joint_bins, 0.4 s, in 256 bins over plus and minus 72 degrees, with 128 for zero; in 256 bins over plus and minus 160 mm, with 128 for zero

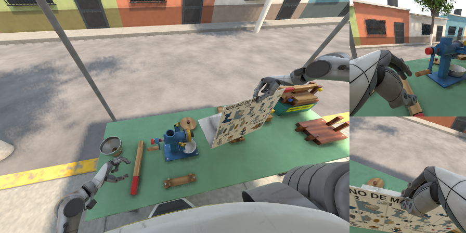R joints 102 116 -113 121 106 -40 23, 484 -505 383, -10 34 -93, 99 0 -11, 0, tips 17 41 134, 29 52 135, 7 56 136, -11 47 60. L joints -30 15 -1 134 63 -52 -10, 368 191 122, 16 -68 -72, -93 14 -34, 46, tips 13 -19 134, 26 -82 136, 7 -82 135, -11 -44 71. Torso joints 824. Base. Head -12 49. Camera 129 -18 760, 64 -13 -75, -20 -98 0

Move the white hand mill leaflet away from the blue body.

136 152 122 135 130 116 112 0 128 128 128 128 128 128 128 127 127 128 128 128 128 128 128 127 128 128 127 113 128 128 128 128 128 128 128 128 128 128 128 128 130 128 128 128 128 128
